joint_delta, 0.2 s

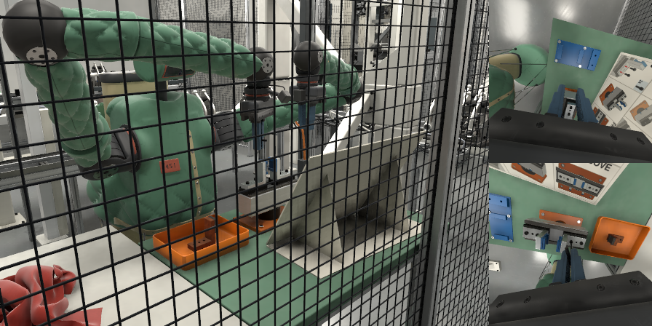R joints 134 27 -102 123 -52 78 63, 496 35 1053, 0 0 -100, 41 -91 0, 4. L joints 121 66 -84 135 123 -105 -16, 457 276 1066, 0 0 -100, 100 0 0, 22. Torso joints 451. Camera 1281 -689 1310, -73 63 -28, 66 75 -2

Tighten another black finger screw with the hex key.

R451505557499476541248496 L500500500500501500500500
